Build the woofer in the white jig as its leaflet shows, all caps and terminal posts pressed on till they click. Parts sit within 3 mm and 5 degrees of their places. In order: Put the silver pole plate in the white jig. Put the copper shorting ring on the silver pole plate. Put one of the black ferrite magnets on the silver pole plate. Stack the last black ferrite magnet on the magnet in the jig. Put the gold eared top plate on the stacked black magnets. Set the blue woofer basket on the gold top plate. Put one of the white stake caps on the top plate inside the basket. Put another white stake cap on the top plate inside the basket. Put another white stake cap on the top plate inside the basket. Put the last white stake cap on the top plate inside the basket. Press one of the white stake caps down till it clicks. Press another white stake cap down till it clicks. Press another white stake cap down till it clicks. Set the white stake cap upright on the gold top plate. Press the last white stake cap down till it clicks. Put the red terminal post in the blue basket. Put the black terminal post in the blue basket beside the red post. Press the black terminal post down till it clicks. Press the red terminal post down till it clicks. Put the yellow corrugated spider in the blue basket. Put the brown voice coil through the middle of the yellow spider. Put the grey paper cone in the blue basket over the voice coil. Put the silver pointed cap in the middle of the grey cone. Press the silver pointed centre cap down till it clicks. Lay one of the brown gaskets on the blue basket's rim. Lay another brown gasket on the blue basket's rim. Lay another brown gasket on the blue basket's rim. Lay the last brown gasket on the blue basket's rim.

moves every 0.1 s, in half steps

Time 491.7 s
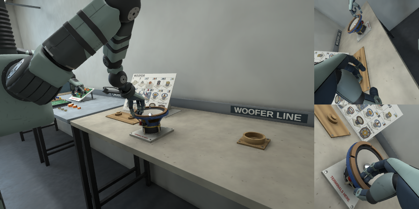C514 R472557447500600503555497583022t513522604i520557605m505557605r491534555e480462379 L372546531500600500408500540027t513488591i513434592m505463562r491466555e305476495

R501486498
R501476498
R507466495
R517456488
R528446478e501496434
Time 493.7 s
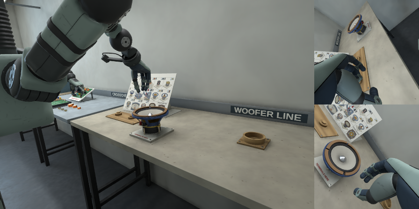C514 R482525425500600503552497586022t513522604i519556605m505557605r491534555e479472337 L372546531500600500408500540027t513488591i513434592m505463562r491466555e305476495

R515508514500472500500e523538502
R516512517500468500500e518532504
R518518518500466500500
R517518519501464498500
R517520519501464498500
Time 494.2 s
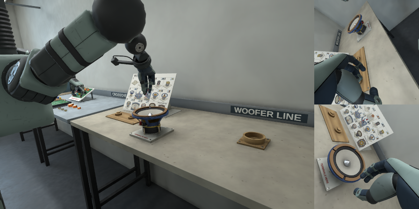C514 R486529430499600503525498597022t513522604i519556605m505557605r491534555e484480338 L373545531500600500408500540027t513488591i513434592m505463562r491466555e305476495

R517522519500464500500
R519522520498462499500
R519524520498462499500
R516524521501464498500
R516524521501464498500
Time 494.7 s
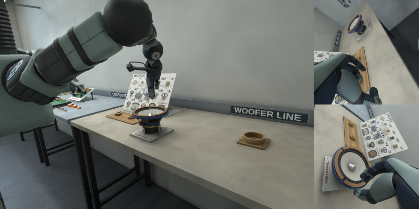C514 R491535436499600501492499600022t513522604i519556605m505557605r491534555e487481344 L373546531500600500408500540027t513488591i513434592m505463562r491466555e305476495

R517524519501464498500
R517524519500464500500
R517524519500464500500
R517526519499462497500
R516526521499464497500
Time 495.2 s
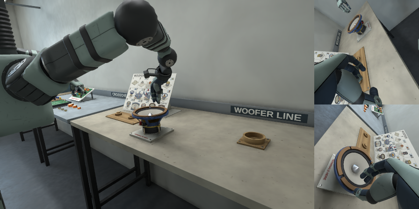C514 R496542442499600501459499591022t513522604i519556605m505557605r491534555e489480355 L373545531500600500408500540027t513488591i513434592m505463562r491466555e305476495

R516526521501464498500
R516528519500466500500
R515526516500468500500
R514524513499472497500
R510520511501478498500
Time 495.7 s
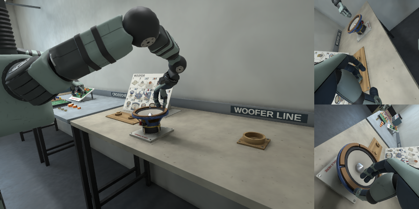C514 R500549448500600500434500575022t513522604i519556605m505557605r491534555e490479370 L373546531500600500408500540027t513488591i513434592m505463562r491466555e305476495

R507518508501484498500
R505514504500488500500
hold
R499502497
hold
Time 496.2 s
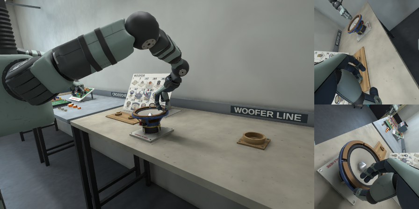C514 R501552449500600500427500569022t513522604i519556605m505557605r491534555e490480375 L373546531500600500408500540027t513488591i513434592m505463562r491466555e305476495

hold
hold
R500502500500498500500
hold
R497504501500496500500
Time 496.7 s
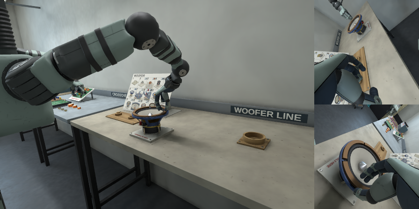C514 R501553450500600500427500568022t513522604i519556605m505557605r491534555e490481376 L373546531500600500408500540027t513488591i513434592m505463562r491466555e305476495

R496504500500496500500
R496504498500496500500
R498502499501496498500
R498504499501496498500
R497504501500496500500
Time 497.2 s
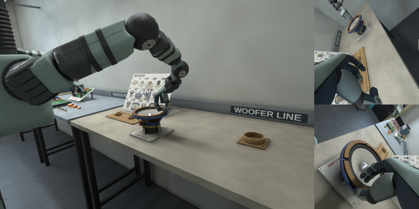C514 R501554450500600500424500565022t513522604i519556605m505557605r491534555e490481377 L372545531500600500408500540027t513488591i513434592m505463562r491466555e305476495

R497504501500496500500
R498504499500496500500
R498504499
R498506499500498500500
R498508499
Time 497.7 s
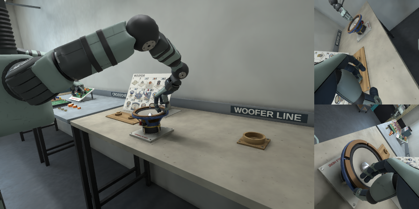C514 R501556451500600500422500563022t513522604i519556605m505557605r491534555e490481379 L372546531500600500408500540027t513488591i513434592m505463562r491466555e305476495

R499508497
R499506497
R499506497
R499506497
hold
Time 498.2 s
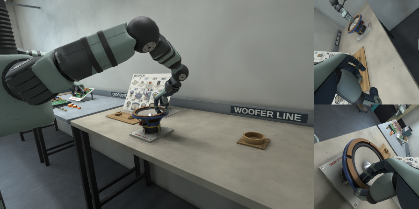C514 R501558451500600500422500563022t513522604i519556605m505557605r491534555e490482380 L372545531500600500408500540027t513488591i513434592m505463562r491466555e305476495

hold
R500500496i501500500
hold
hold
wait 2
Rt500503500m500496500
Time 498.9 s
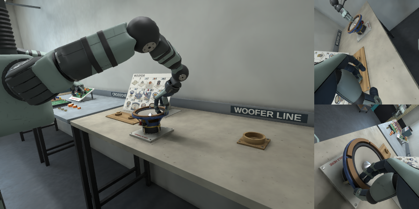C514 R501558451500600500422500563022t513522604i520556605m505557605r491534555e490482379 L372546531500600500408500540027t513488591i513434592m505463562r491466555e305476495

Rt500504500m500495500
Rt500504500m500497500
Rt500504500m500501500
Rt500504500m500501499
Rt500504500
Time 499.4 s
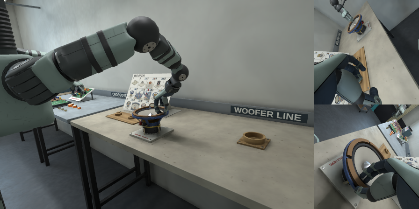C514 R501558451500600500422500563018t513526605i520556605m506556606r491534555e490482379 L372546531500600500408500540027t513488591i513434592m505463562r491466555e305476495

Rt500505500
Rt500505500
Rt500501500i499498500
Rt500505498i499496499m500497499
R498502499t500507497i499495499m500496499r500500498
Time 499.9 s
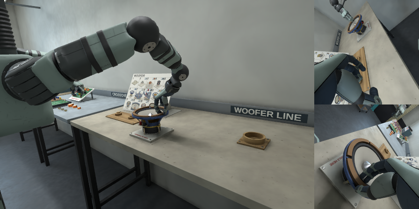C514 R501557450500600500422500563015t513528605i520556606m506556605r491534555e490482379 L372545531500600500408500540027t513488591i513434592m505463562r491466555e305476495

Rt501508497
Ri500496499r500500497
Rt501509498m499496499
Rt501510497i499496499m499495499r500500498
Ri499496499r500500498
Rr500500498
Rr500501498
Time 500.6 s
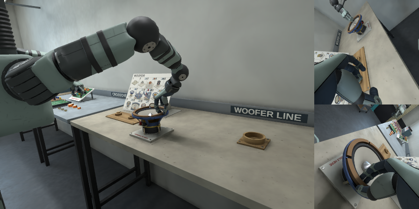C514 R501557451500600500422500563013t513529604i519553605m505555605r491534550e490482380 L372545531500600500408500540027t513488591i513434592m505463562r491466555e305476495

Rr500501498
Rr500501498
Rr500501498
hold
Rr500501499
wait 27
R499500497
R499494497
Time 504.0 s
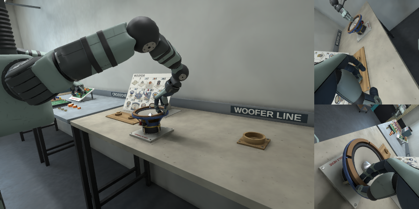C514 R501557451500600500422500563012t513529604i519553605m505555605r491536547e490482379 L372545531500600500408500540027t513488591i513434592m505463562r491466555e305476495

R499488497
R499484497t500505499m500497499
R499484497t500506498i500496499
hold
Rt501507498m500497499
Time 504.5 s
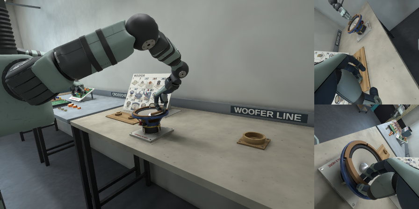C514 R501554451500600500422500563008t513532604i520552605m505553605r491536547e490481379 L372545531500600500408500540027t513488591i513434592m505463562r491466555e305476495

hold
hold
hold
R500500496501504503500
R500500496500506504500
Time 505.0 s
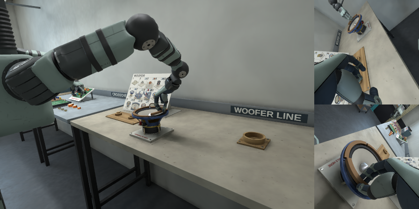C514 R501555451500600500423500564008t513532604i520552605m505553605r491536547e490481379 L372546531500600500408500540027t513488591i513434592m505463562r491466555e305476495

R502502496500504504500
R502502496500504504500
R502502496500504504500
R500500496500506504500
R500500496500506504500
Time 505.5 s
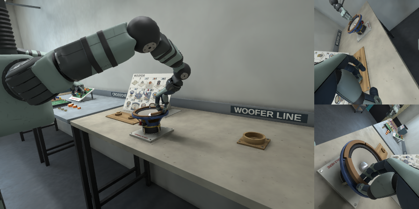C514 R501555450495600500426497567008t513532604i520552605m505553605r491536547e491483378 L373546531500600500408500540027t513488591i513434592m505463562r491466555e305476495

R501500494500504504500
R503502495500504504500
R502506496
R499508497501504503500
hold
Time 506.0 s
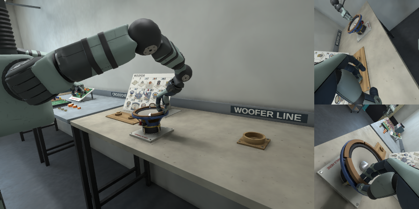C514 R501556450492600500428494570008t513532604i520552605m505553605r491536547e491484377 L373545531500600500408500540027t513488591i513434592m505463562r491466555e305476495

hold
R499500497
hold
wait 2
R501498498498498499500
hold
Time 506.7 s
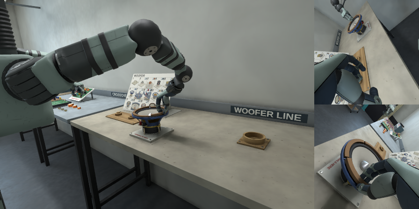C514 R502557450492600499428495569008t513532604i520552605m505553605r491536547e491485377 L373545531500600500408500540027t513488591i513434592m505463562r491466555e305476495

hold
hold
R499500497
R499502497
R499502497500498500500
R499502497
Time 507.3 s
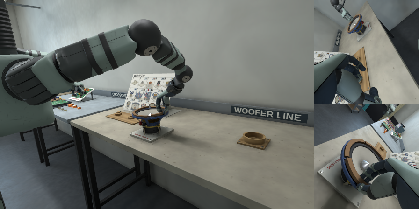C514 R502557450492600499428495569008t513532604i520552605m505553605r491536547e491485378 L372545531500600500408500540027t513488591i513434592m505463562r491466555e305476495

hold
R499502497
R499498497
hold
hold
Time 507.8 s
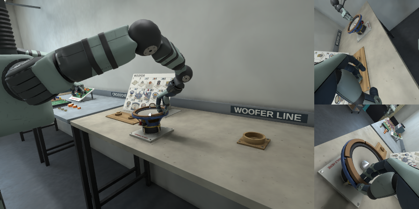C514 R502557450492600499428495569008t513532604i520552605m505553605r491536547e491485378 L373546531500600500408500540027t513488591i513434592m505463562r491466555e305476495

hold
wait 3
R498500499499500497500t501509497i499495499
R496500498
Ri499494498m500497499
Rt500507498i500496499
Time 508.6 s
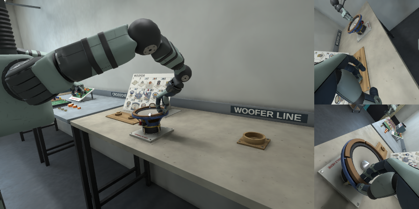C514 R501557450493600499427496569007t513532604i519552605m505553605r491536547e491484378 L372545531500600500408500540027t513488591i513434592m505463562r491466555e305476495

Rt500502500i500499500m500499500
Rt500499500i500501500m500501500
R499498497
Rt500500499i500502500m500502500
Rt500499500i500502500
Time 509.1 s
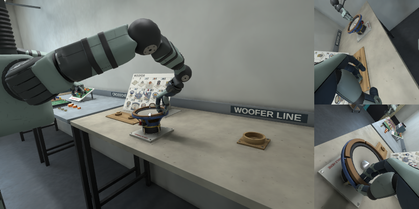C514 R501557450493600498428496569010t513530604i520553605m505554605r491536547e491484378 L373546531500600500408500540027t513488591i513434592m505463562r491466555e305476495

Rt500497500i500503500m500504500
Ri500503500m500505500
Ri500502500m500505500
Ri500499500m500502500
Rt500497500i500499500r500499502
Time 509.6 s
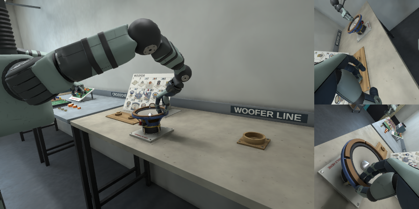C514 R501557450493600498428496569017t513528604i520556605m505559605r491536547e491484378 L372546531500600500408500540027t513488591i513434592m505463562r491466555e305476495

Rt500495500m500498500r500499504
Ri500501500r500499504
Rm500498500r500499505
Rr500499504
Rt500499500
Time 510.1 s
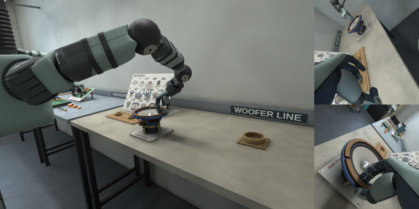C514 R501557450493600498428496569021t513523604i520557605m505557605r491534553e491484378 L372545531500600500408500540027t513488591i513434592m505463562r491466555e305476495

Rr500500502
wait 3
R502500496
hold
R500500496
R500500496m500500501
